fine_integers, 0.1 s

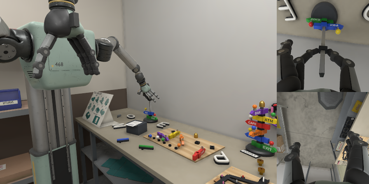R 443 -196 486, 0 0 -100, 0 100 0, 126, tips 0 -75 145, 23 74 147, 0 74 147, -23 74 147. L -53 852 207, 9 45 -89, -98 19 0, 20, tips 0 20 145, 23 -85 141, 0 -18 147, -23 -92 137. Base. Camera 880 -448 485, -63 77 -13, 78 63 -4
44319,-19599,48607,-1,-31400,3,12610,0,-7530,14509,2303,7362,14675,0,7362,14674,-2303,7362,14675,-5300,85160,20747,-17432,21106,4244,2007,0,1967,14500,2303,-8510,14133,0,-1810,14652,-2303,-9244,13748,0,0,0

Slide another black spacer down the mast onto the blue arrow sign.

44359,-19537,48592,0,-31408,-1,12610,0,-7528,14510,2303,7360,14675,0,7360,14675,-2303,7360,14675,-5310,85032,18406,-16649,20143,5223,464,0,1472,14315,2303,-8708,14081,0,-1173,14442,-2303,-9086,13794,6,4,-3
